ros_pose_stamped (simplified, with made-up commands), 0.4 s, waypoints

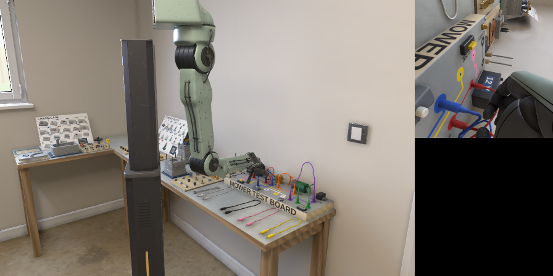R 516 412 89, 81 26 -52, -30 95 1, 5, tips 22 39 129, 24 74 131, 8 52 88, -13 49 79. Base. Camera -58 -1091 671, 16 96 -23, 99 -16 0
pose: {position: {x: 0.5160, y: 0.4123, z: 0.0888}, orientation: {x: -0.132, y: 0.862, z: 0.078, w: 0.483}}
gripper: {position: 0.0052}
thumb: {thumb_x: 0.0223, thumb_y: 0.0388, thumb_z: 0.1286}
index: {index_x: 0.0237, index_y: 0.0743, index_z: 0.1307}
middle: {middle_x: 0.0079, middle_y: 0.0518, middle_z: 0.0883}
ring: {ring_x: -0.0134, ring_y: 0.0485, ring_z: 0.0795}
base: {forward: 0.0000, left: 0.0000, turn_left: 0.000}

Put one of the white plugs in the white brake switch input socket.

pose: {position: {x: 0.4915, y: 0.4088, z: 0.1514}, orientation: {x: -0.160, y: 0.915, z: 0.066, w: 0.366}}
gripper: {position: 0.0051}
thumb: {thumb_x: 0.0227, thumb_y: 0.0383, thumb_z: 0.1283}
index: {index_x: 0.0238, index_y: 0.0732, index_z: 0.1304}
middle: {middle_x: 0.0075, middle_y: 0.0523, middle_z: 0.0901}
ring: {ring_x: -0.0134, ring_y: 0.0486, ring_z: 0.0797}
base: {forward: 0.0001, left: 0.0000, turn_left: 0.000}
